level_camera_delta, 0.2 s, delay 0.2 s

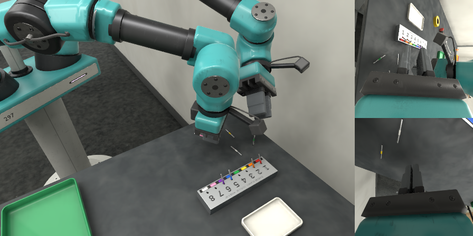R 58 416 426, 0 99 14, -40 13 -91, 2. L 168 355 436, -6 50 -86, -63 -69 -35, 17. Camera 467, -4 64 77, 100 6 0

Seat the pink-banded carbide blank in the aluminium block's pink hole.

R498478492512533504498 L474490509500500500500
